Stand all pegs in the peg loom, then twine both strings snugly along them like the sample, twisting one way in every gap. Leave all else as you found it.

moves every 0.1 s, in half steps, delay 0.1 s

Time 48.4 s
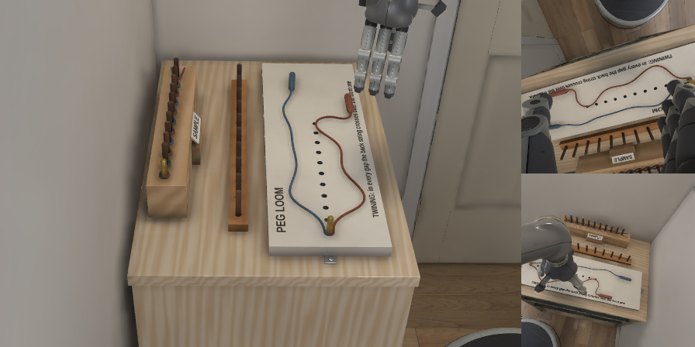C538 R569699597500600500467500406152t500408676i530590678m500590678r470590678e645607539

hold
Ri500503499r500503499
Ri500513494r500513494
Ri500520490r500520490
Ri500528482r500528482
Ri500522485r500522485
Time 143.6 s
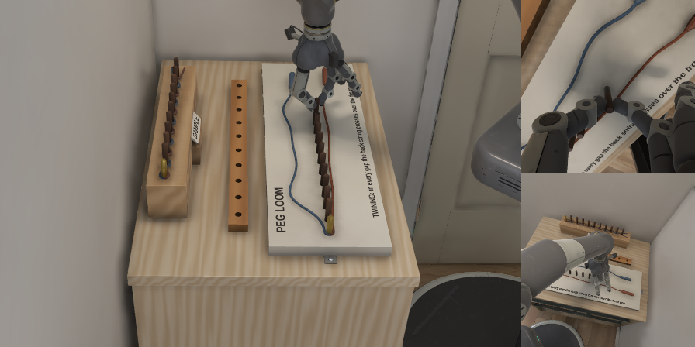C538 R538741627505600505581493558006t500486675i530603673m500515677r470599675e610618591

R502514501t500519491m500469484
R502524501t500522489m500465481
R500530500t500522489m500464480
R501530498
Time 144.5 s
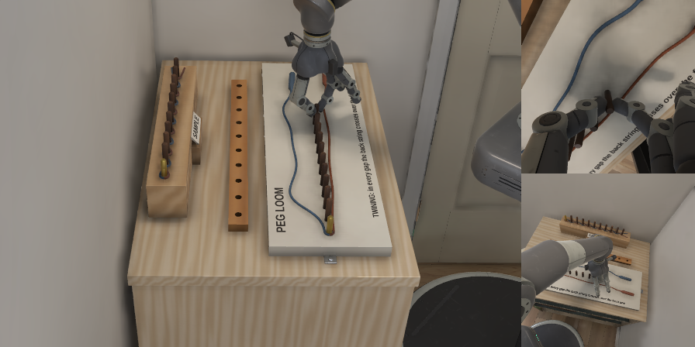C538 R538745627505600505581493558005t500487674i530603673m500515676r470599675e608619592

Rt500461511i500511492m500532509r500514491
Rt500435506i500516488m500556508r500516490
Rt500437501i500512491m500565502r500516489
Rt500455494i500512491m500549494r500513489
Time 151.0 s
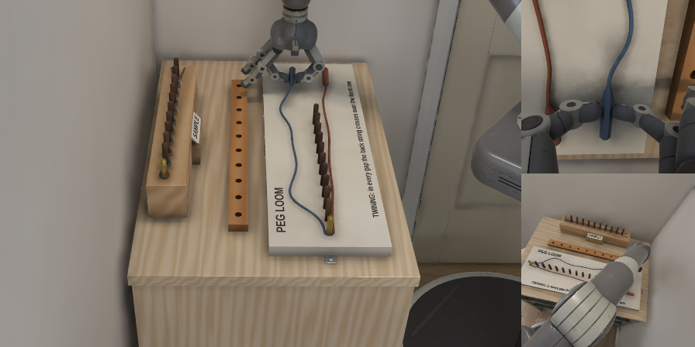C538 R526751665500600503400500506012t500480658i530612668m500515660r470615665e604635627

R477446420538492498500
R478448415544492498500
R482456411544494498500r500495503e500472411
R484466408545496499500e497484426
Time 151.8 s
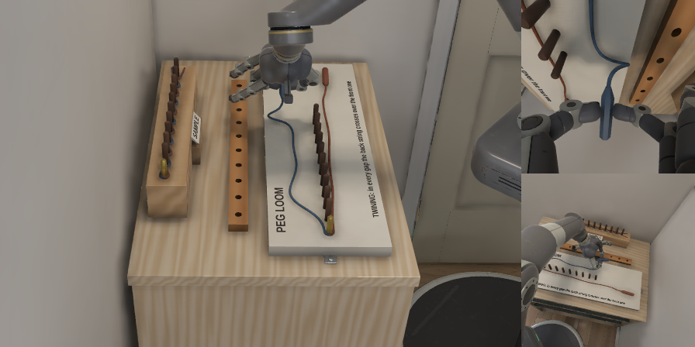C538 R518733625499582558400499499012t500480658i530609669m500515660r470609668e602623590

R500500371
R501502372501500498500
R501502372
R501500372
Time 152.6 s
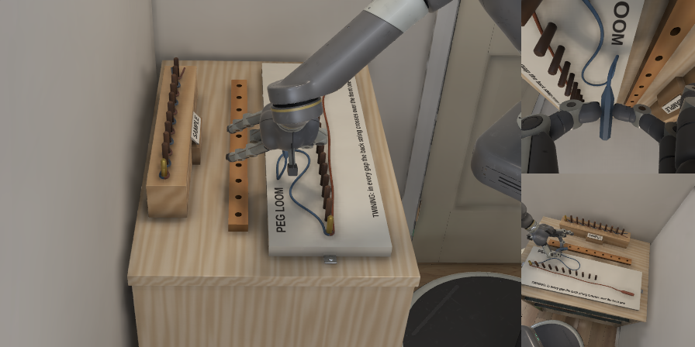C538 R519733569499579562400500499012t500480658i530609669m500515660r470609669e597629565

R529514404
R545522420
R549524437
R540518453
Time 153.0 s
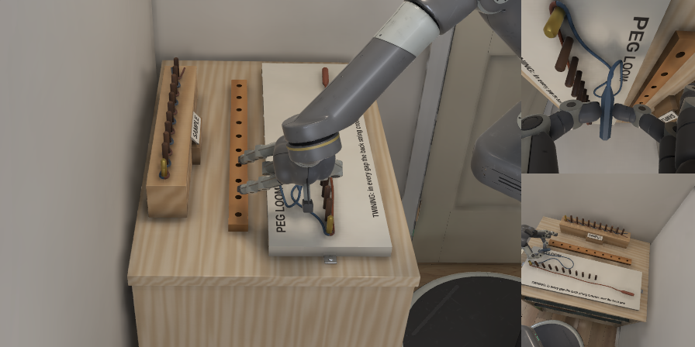C538 R526737549499579562400500499012t500480658i530609669m500515660r470609669e597633556

R526512470
R512506486
hold
hold
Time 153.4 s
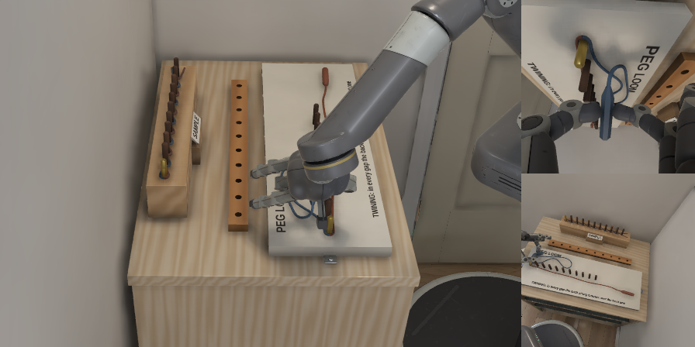C538 R531739543499579562400500499012t500480658i530609669m500515660r470609669e598633552

R520500501
R541502501t500501499
R555502500i500507495
R558504503t500501500r500501500
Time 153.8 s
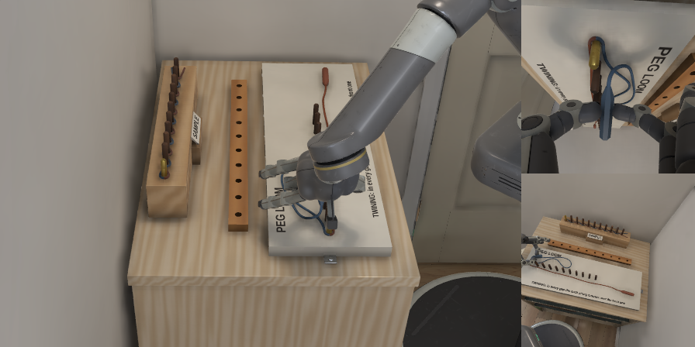C538 R537739543499579562400500499012t500479658i530609669m500515660r470609669e600631553

R552502513r500502499
R542500528i500504497
R528498547r500501499
R518496565498500499500r500501499
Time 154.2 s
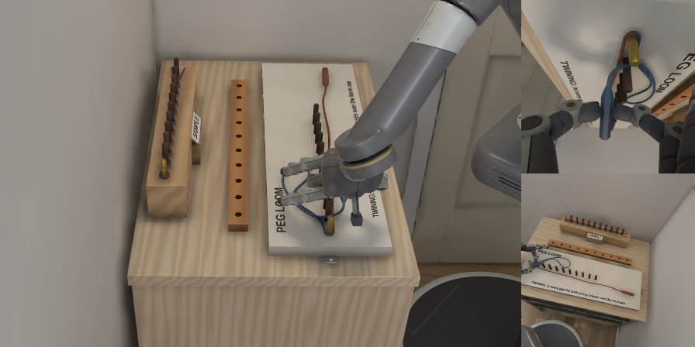C538 R548740549499579562400500498013t500479658i530617664m500515660r470611668e607624557

R510496590493500499500
R504498609486500498500
R501500619482502500500
R499502621482502500500
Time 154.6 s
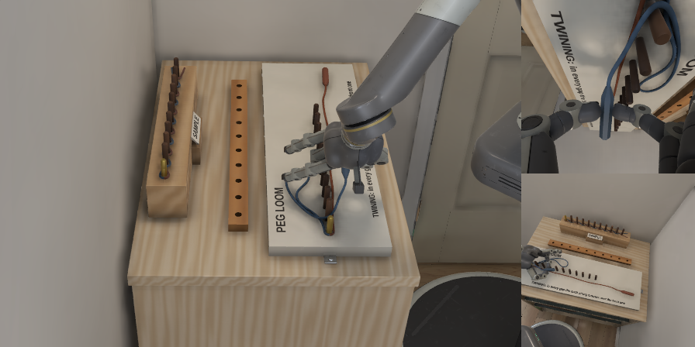C538 R549739568499583556400500498013t500479658i530617664m500515660r470611667e612618567

R501502619482500500500
R499502618482500500500
R499502621482500500500i500501499r500501499
R499504621482500500500
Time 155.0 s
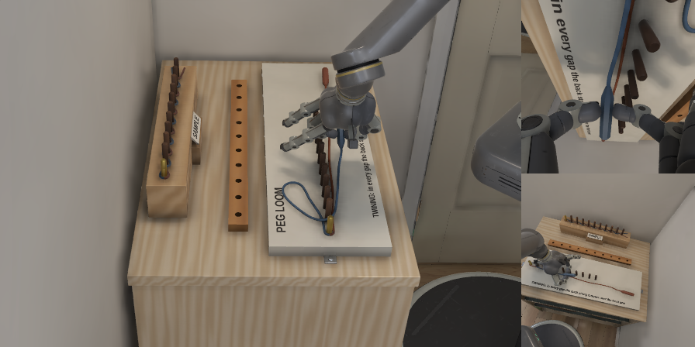C538 R549740594500590543400500499013t500479658i530617664m500515660r470611667e620612580

R501502619482500500500
R501502619482500500500
R499504621480500502500
R499504621482500500500
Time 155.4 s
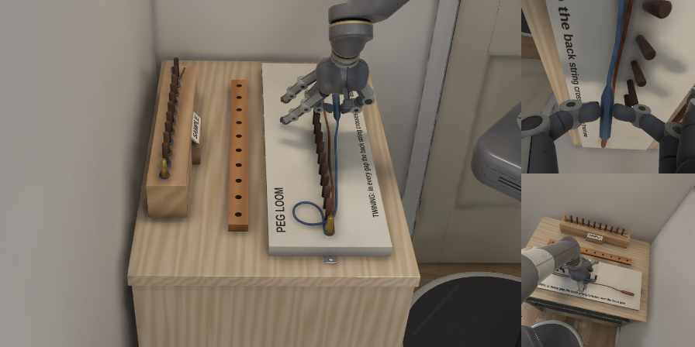C538 R549742623500596528400500498013t500479658i530615665m500515660r470612666e624611593

R503504616482502500500
R510508608482504500500
R522514595483508501500
R533520581486512501500
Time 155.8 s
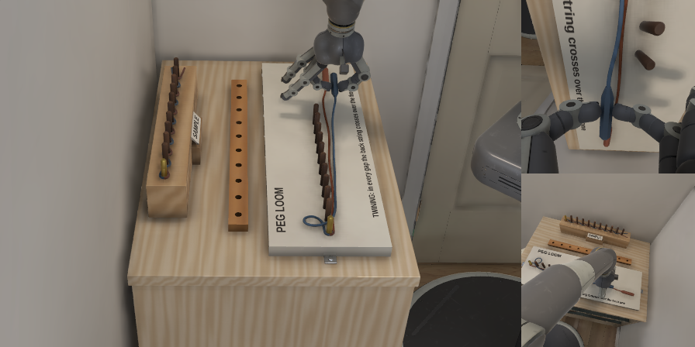C538 R551744647501599514400500502013t500479658i530615665m500515660r470612666e622614606

R540522573487514502500
R540522571487514502500
R538524567487514502500
R532526561489512501500
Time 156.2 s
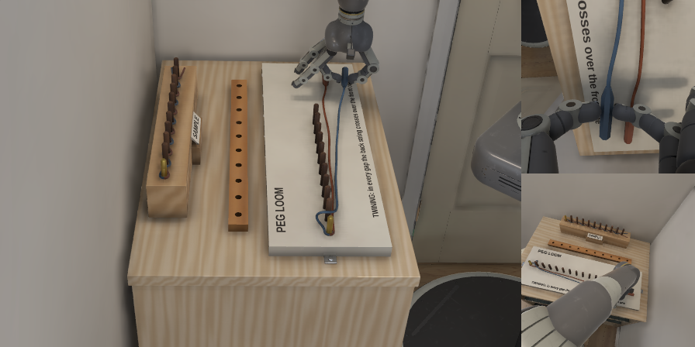C538 R559748661500600505401500511013t500479658i530615665m500515660r470612666e623616614

R524532549492508501500
R513534537
R498528524
R486520517502496501500
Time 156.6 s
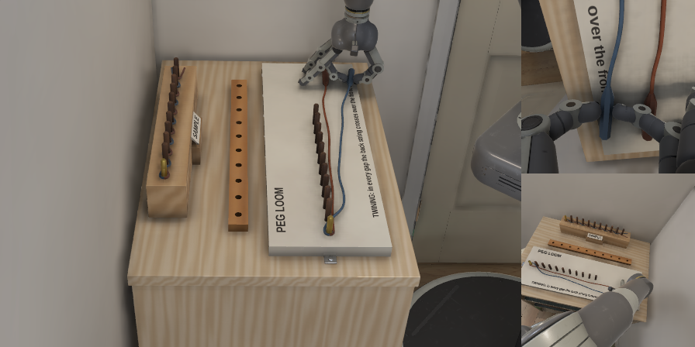C538 R563755671500600500401500516013t500479658i530615665m500515660r470612666e622621623

R468510512502492501500
R455504509501490498500
R447504507500490497500
R448504505500490497500
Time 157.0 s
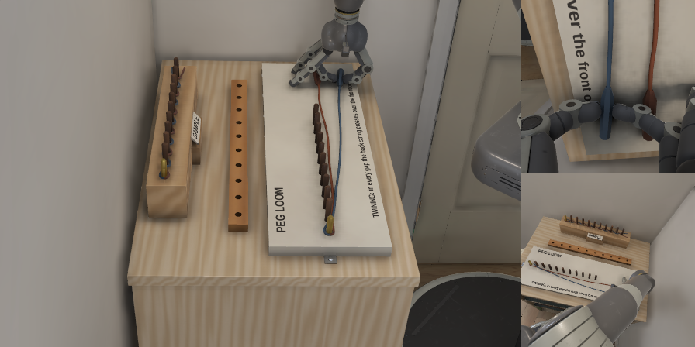C538 R555756673499600501401499510013t500479658i530615665m500515660r470613666e618624626

R464504509500492497500
R478504510500494497500
R491504508
hold
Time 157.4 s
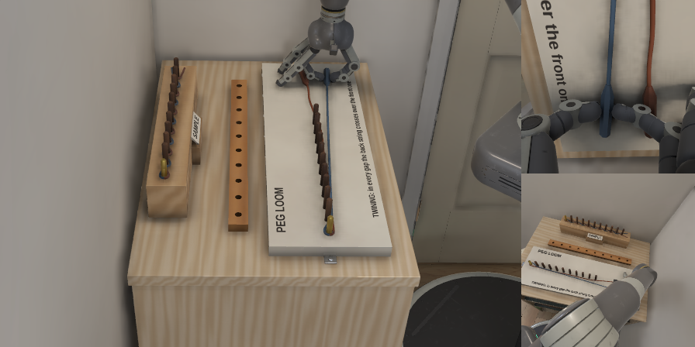C538 R549757675499600500400499505012t500479658i530615665m500515660r470613665e614628629

R499502502
hold
hold
R502502501
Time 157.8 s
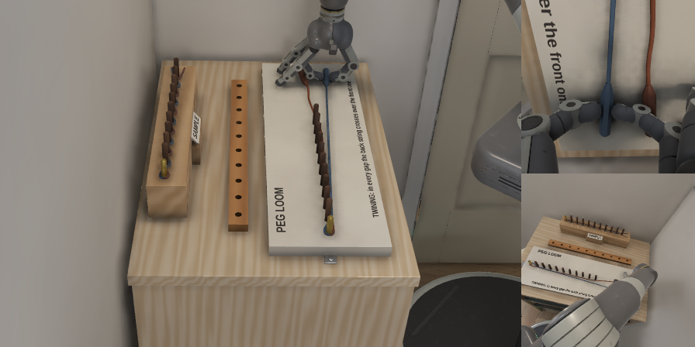C538 R548756676499600500400499505012t500479658i530615665m500515660r470613665e613628629

hold
Ri500502498m500499499
R500502500t500501500i500501499m500499500
R500502497t500499500i500501500m500501500r500499500
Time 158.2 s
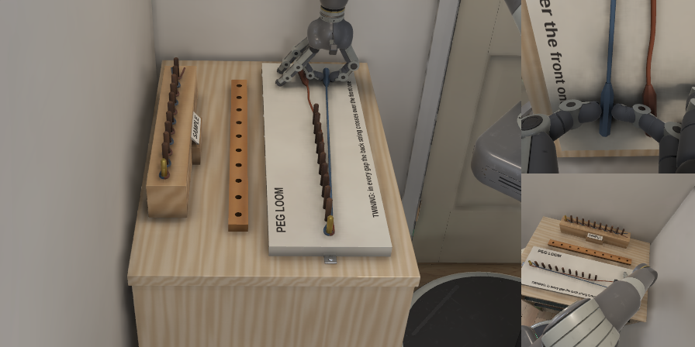C538 R548756676499600500400499505012t500479658i530615665m500515660r470613665e613628629

Rt500498500i500501500m500502500r500499500
Rt500496500m500503500r500501500
R501500498t500495500i500498501m500505500r500500501
R500498497t500494499i500503498m500510500r500501499
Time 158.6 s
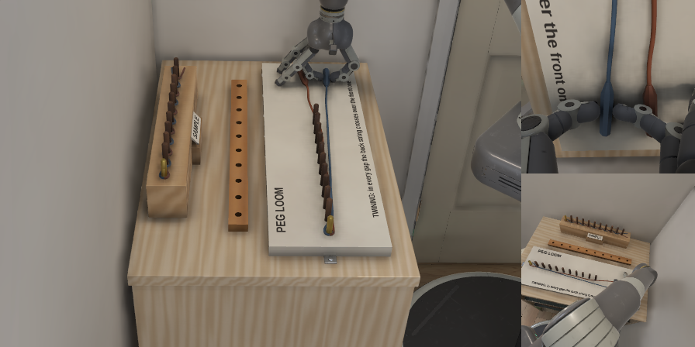C538 R549756675499600500400499505017t500477658i530616664m500517660r470615665e613628629

R497498497t500497499m500508500r500506495
R497496497t500498500i500510491r500510492
R491480498r500507495
R482462500500496500500i500509492r500505496
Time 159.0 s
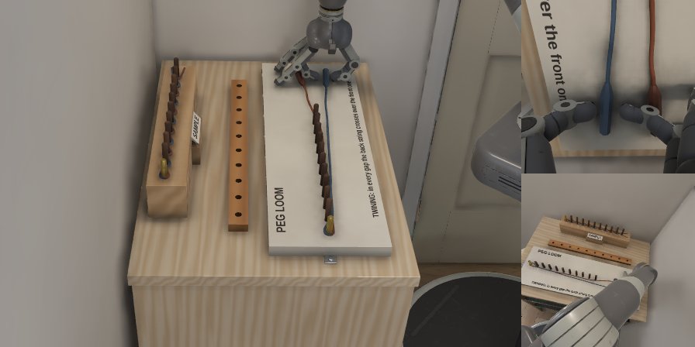C538 R547754675500600500400500505029t500472658i530618663m500525660r470622659e613628628

R463464500500486500500i500508493
R448478500500474500500i500505496
R446490499498470499500t500501500i500504496r500501499
R455492501500474500500i500501499
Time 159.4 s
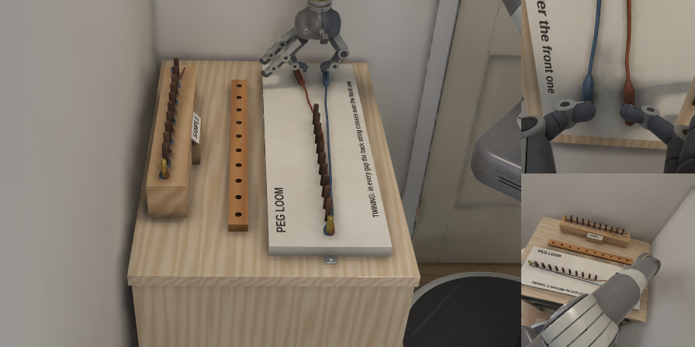C538 R538749675500600500401500489030t500472658i530624658m500525660r470624657e610631629

R473496501500484500500i500501499
R490500499
hold
hold
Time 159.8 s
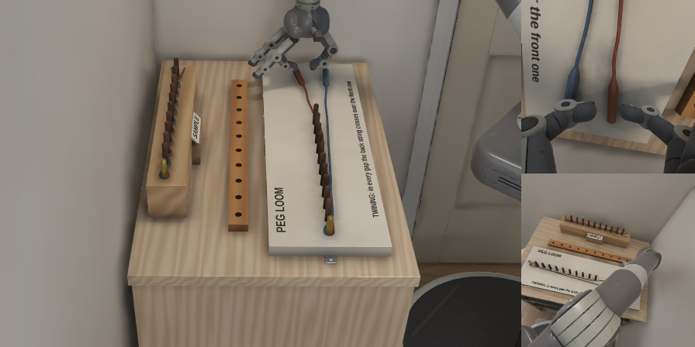C538 R534748675500600500402500481029t500473658i530625657m500525660r470624657e608633630

R491522498502498501500t500505500m500496501
R483544496502496501500
R486546498500496500500m500495500
R496530499t500503500m500495500
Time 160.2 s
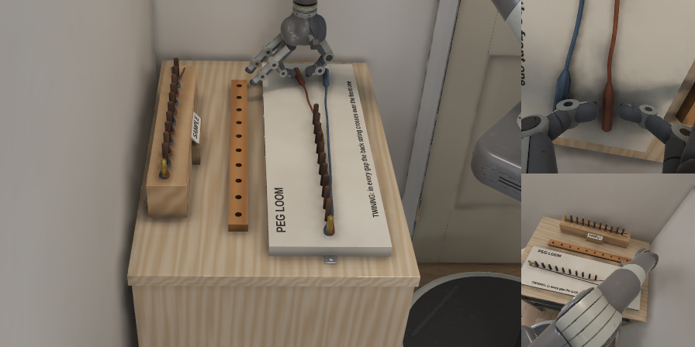C538 R532755674500600500402500479021t500477658i530625657m500522660r470624657e605636631

R502514501t500503500m500495500
Rt500503500m500495500
Rt500503500m500495500
Rt500504500m500495500
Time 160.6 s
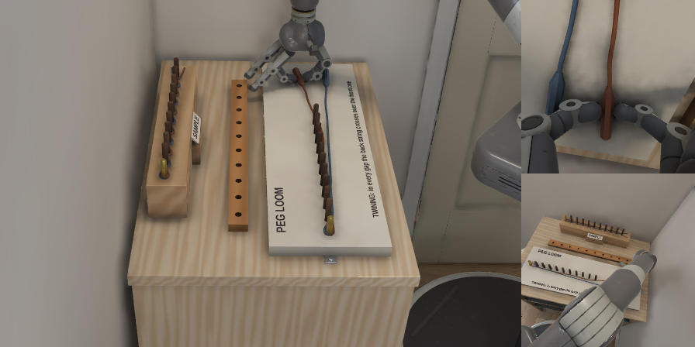C538 R532757675500600500402500479014t500479658i530625657m500517660r470624657e605637632

Rt500500499i500499501m500498499r500499501
Rt500501499i500495504m500497498r500496504
R500496500t500500498i500493506r500494505
R500486497t500503499i500493506m500496498r500492506
R502472489i500492506r500492506
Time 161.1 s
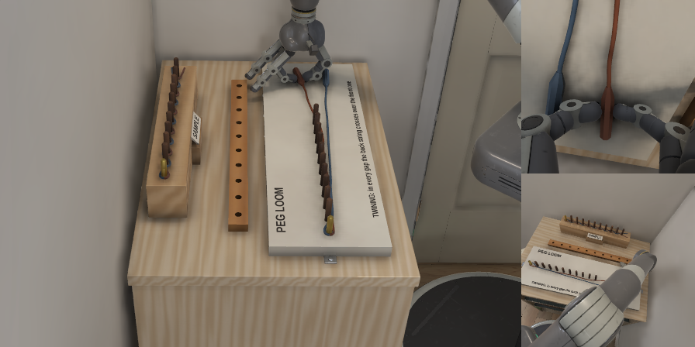C538 R532756674500600500402500479013t500479658i530620661m500516660r470620661e605636631

R510462477503502500500r500493505
R525456461511508502500
R540454447523514504500t500502499i500495503r500494504
R552452434531518503500
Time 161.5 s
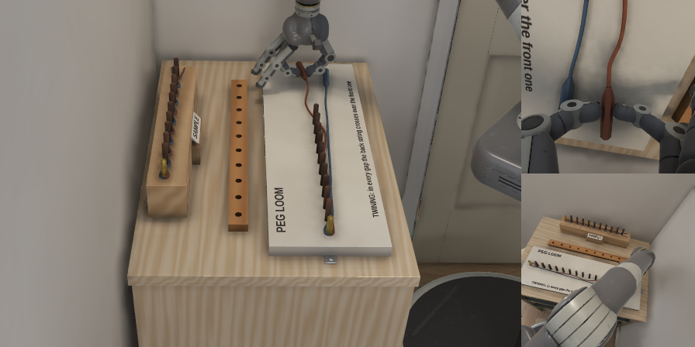C538 R534749670499600504402500482012t500480658i530613666m500516660r470613666e609629625

R555454429537520503500i500496503
R557460425538518501500
R555464421540512500500
R552470415540506500500
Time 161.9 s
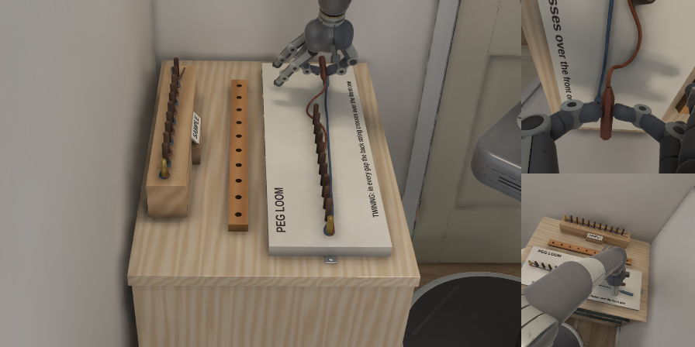C538 R546740655498595530400499496012t500480658i530609669m500516660r470609668e620614603

R550476408541502498500
R545482401538502498500
R530486388527500499500
R516492377515500497500
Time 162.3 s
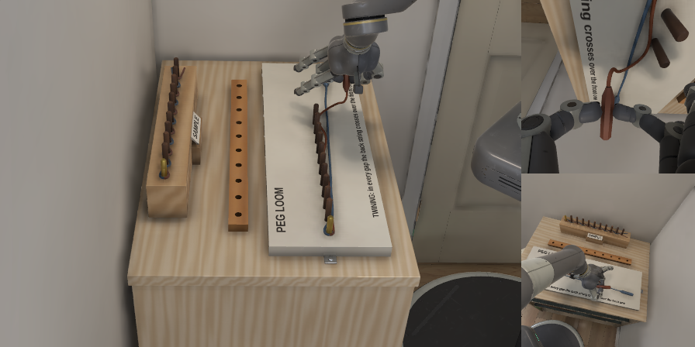C538 R558734633498582558400499499012t500480658i530608670m500516660r470609669e630608585

R507498372508500497500
R501502369
R500502368
R501500369
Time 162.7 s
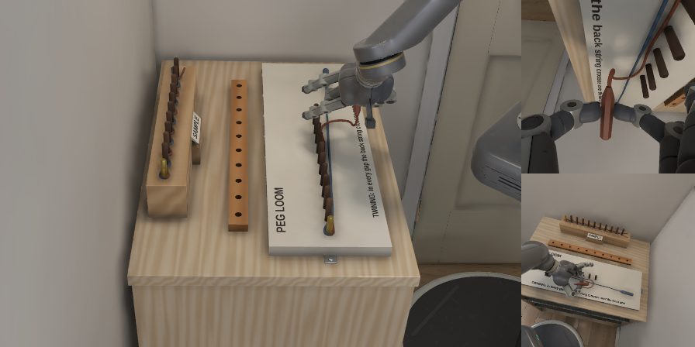C538 R559733605499578562400500498012t500480658i530608670m500516660r470609669e628609578

R500500371
R500502371
R501502372
R497504377
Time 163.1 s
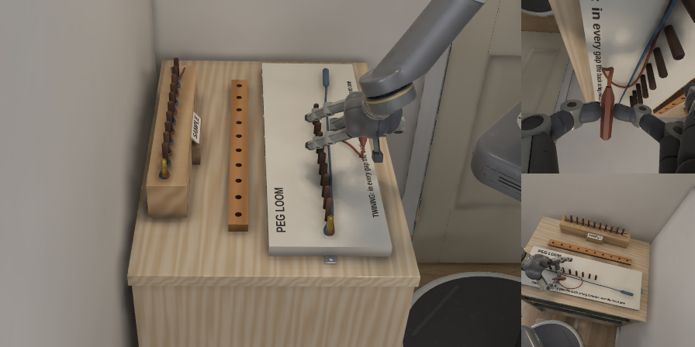C538 R560733580499578562400500498012t500480658i530608670m500516660r470609669e624611572

R487508389
R473514403
R458522417
R453526431
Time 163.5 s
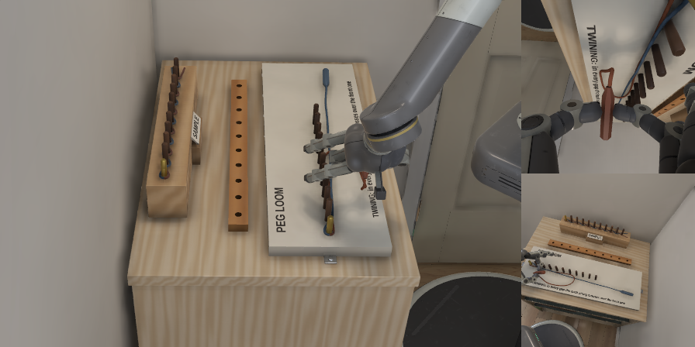C538 R556735553499578562400500499012t500480658i530608670m500516660r470609669e612620559

R461522453
R475512471
R489504488
R497500497
